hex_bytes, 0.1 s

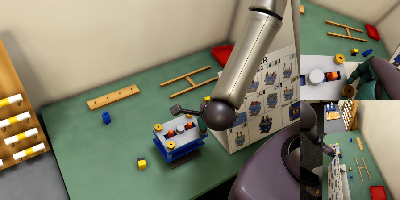R 169 681 508, 0 100 0, 20 0 98, 16, tips 16 25 124, 15 70 125, 6 43 73, -10 39 65, -22 39 59. Camera 807, 0 73 68, 100 0 0

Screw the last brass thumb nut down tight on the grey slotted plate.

80B7FD8038077FF62FE1280080D800800800800800800800800800800800800800
